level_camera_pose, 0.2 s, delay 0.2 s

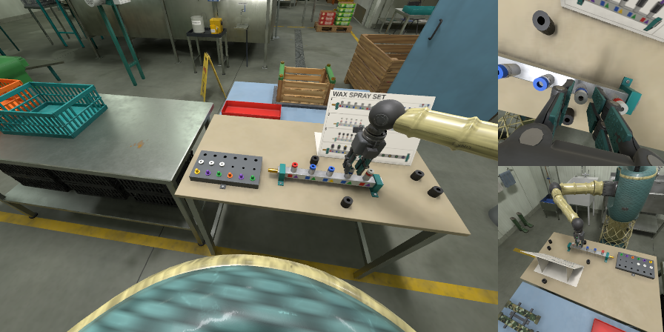R 400 540 481, -1 100 0, 99 1 -15, 34. Base. Camera 619, 0 74 67, 100 0 0
R600635370499600500599501485034 B500500500

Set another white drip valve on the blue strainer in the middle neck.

R587630372
